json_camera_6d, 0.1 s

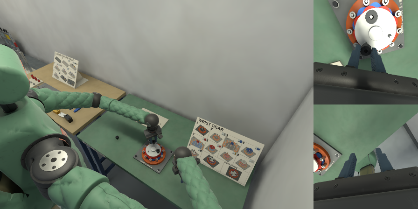R 130 400 1010, 2 74 67, 41 60 -68, 48. L -23 255 1271, 3 74 67, -92 29 -28, 25. Base. Camera 1159, -3 -74 -67
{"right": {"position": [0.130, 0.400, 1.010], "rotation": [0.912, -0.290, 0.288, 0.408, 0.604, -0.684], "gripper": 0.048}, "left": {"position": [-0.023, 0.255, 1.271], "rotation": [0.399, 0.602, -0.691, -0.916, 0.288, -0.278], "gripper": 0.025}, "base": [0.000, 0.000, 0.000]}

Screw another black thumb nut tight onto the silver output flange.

{"right": {"position": [0.130, 0.400, 1.010], "rotation": [0.913, -0.289, 0.289, 0.408, 0.603, -0.685], "gripper": 0.048}, "left": {"position": [-0.023, 0.257, 1.272], "rotation": [0.398, 0.603, -0.691, -0.917, 0.287, -0.278], "gripper": 0.000}, "base": [0.000, 0.000, 0.000]}
